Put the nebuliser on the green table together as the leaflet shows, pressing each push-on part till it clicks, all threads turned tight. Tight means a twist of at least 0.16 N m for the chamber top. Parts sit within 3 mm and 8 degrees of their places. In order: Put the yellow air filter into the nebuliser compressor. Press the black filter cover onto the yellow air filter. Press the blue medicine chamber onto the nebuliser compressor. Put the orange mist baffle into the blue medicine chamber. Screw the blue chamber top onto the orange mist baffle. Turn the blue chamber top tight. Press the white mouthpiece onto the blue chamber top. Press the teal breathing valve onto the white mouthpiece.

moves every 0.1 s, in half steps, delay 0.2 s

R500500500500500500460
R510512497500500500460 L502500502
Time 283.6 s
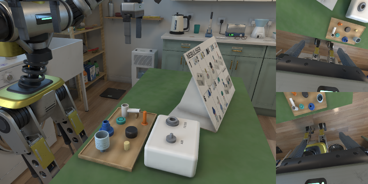C525 R436524386500600500468500405109e406484321 L496537439500600500468500405110e484477510

R524528493500500500460 L506500506
R543550486500500500467 L513500513
R559568481 L517500523
R567578478e528536494 L524500531
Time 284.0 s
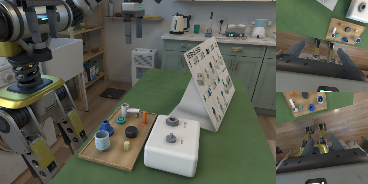C525 R441530384500600500468500405037e409487320 L497537440500600500468500405110e484478511

R571580478e530534496 L528502536
R571580476e532538498 L532500540
R571582476e534538502 L537500544
R573584476e534536504 L539500548
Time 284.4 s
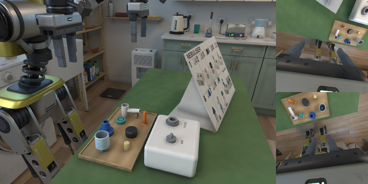C525 R457549379499600500468500405037e416495319 L504537449500600500468500405110e484480517

R573582478 L539500550
R571582478 L539500548
R571582476 L539500548
R573582476 L537500544
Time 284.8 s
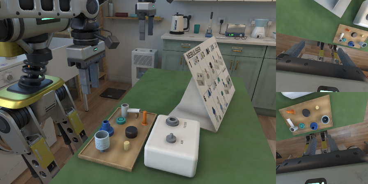C525 R470564375499600500468500405037e423503321 L511537458500600500468500405110e482484525

R571582476 L534500542e491506521
R565586478 L530500536
R557592481 L526498531
R543586488e531536520 L517500523
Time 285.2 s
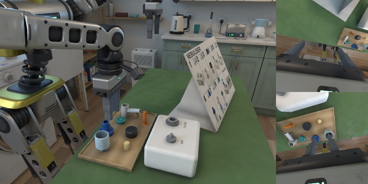C525 R485582370499600500468500405037e432512324 L518537467500600500468500405110e480486529

R526574493 L513500515
R512546497 L507500510
R502520498
hold
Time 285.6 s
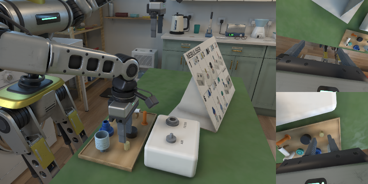C525 R491598369500600500468500405037e436519328 L521537471500600500468500405110e480487531

R500500500
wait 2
R500502502
R502510500
R506520500
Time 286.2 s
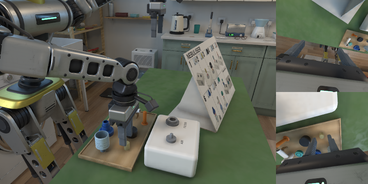C525 R491598369500600500468500405037e436519328 L521537471500600500468500405110e480487531

R506524500
R502522500
hold
R500504500
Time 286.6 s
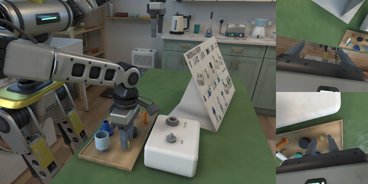C525 R492603369500600500468500405037e437521329 L521537471500600500468500405110e480487531

hold
R500500500500500500475
hold
hold
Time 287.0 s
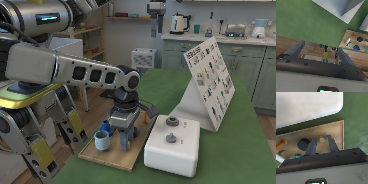C525 R492603369500600500468500405016e438522329 L521537471500600500468500405110e480487531

hold
hold
R500500500500500500495
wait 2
R502480500
R504456500
R516432503
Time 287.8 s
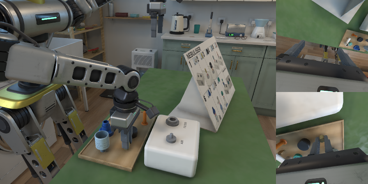C525 R492602369500600500468500405016e437521329 L521537471500600500468500405110e480487531

R531420508
R551422515
R569434520
R583450523498500500500
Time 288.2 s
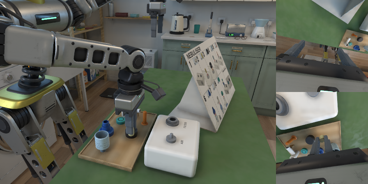C525 R498586370500600500468500405016e440515331 L521537471500600500468500405110e480487531

R592462525
R594470525
R589482523
R567506518
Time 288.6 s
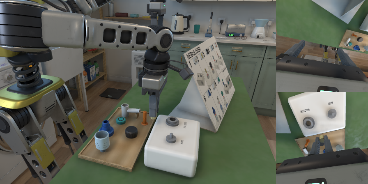C525 R519576377499600500468500405016e452513346 L521537471500600500469500405110e480487531

R539526512
R518524503
R506510500
hold
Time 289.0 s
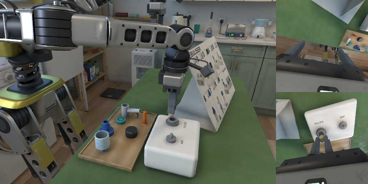C525 R526580379500600500468500405016e458516357 L521537471500600500468500405110e480487531

hold
hold
R502506500
R504514500
R502522500
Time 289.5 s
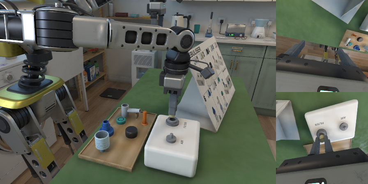C525 R527581379500600500468500405016e458517357 L521537471500600500468500405110e480487531

R502524500
R500522500
R500518502
R500508500
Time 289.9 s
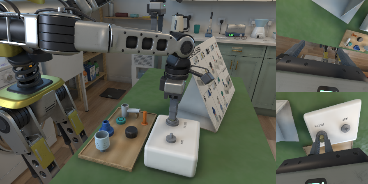C525 R527585379500600499469500405016e459519358 L521537471500600500468500405110e480487531

hold
R500502500
hold
R500502500500500500515
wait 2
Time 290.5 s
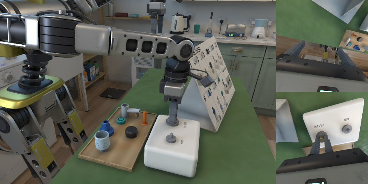C525 R527586379500600500468500405016e459520358 L521537471500600500468500405110e480487531

hold
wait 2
R492486504
R480476507500500502531
R453486511
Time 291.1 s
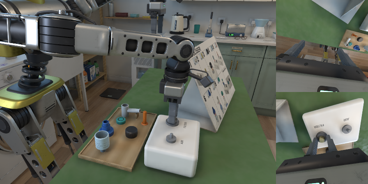C525 R527586379500600499468500405031e458519358 L521537471500600500469500405110e480487531

R425512516e464482436
R409528521
R407534523502500500500
R409540521
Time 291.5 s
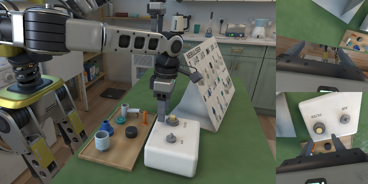C525 R513586382500600499468499405062e452515346 L521537471500600500468500405110e480487531

R417544519
R443546513
R468546508
R488530505
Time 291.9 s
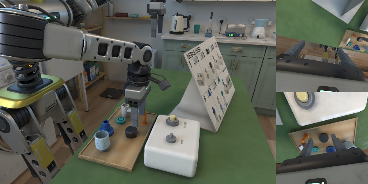C525 R496595386500600500468500405062e447518338 L521537471500600500468500405110e480487531

hold
hold
hold
hold
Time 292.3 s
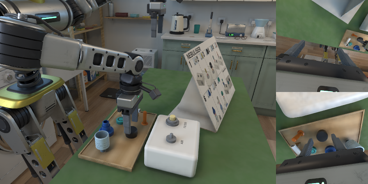C525 R494598386500600500469500405062e446520338 L521537471500600500469500405110e480487531

R500514498
R502526498
R502532498
R502528500
R500518500
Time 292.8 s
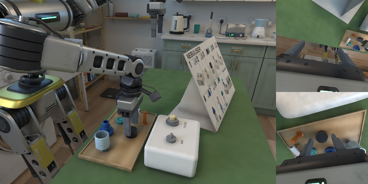C525 R495602386500600500469500405062e447522339 L521537471500600500468500405110e480487531

hold
hold
R500500500500500500468
hold
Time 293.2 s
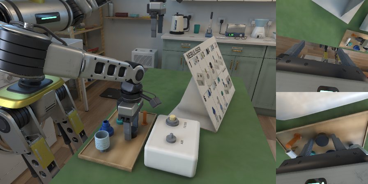C525 R495605386500600500469500405062e447524339 L521537471500600500468500405110e480487531

hold
hold
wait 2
R500480500
R502456498
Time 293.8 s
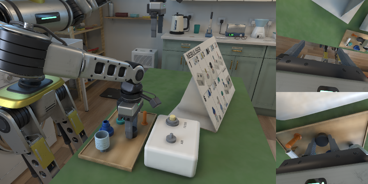C525 R495605386500600500469500405039e447524339 L521537471500600500468500405110e480487531

R512432495
R526420493
R545420489
R563430486
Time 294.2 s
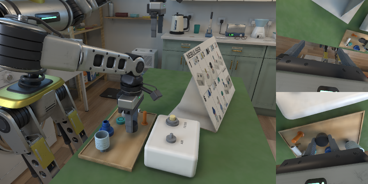C525 R497592385500600500469500405039e447517338 L521537471500600500468500405110e480487531

R575442484
R583452481
R587462479
R585474479
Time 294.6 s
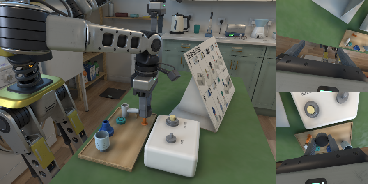C525 R513579382499600500469500405039e452513345 L521537471500600500469500405110e480487531

R563500484
R539522490
R518522495
R506510498
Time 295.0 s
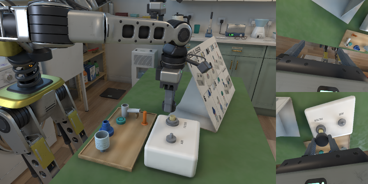C525 R526578379499600500469500405039e458516357 L521537471500600500468500405110e480487531

hold
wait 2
R500502500
R502506500
R504510500
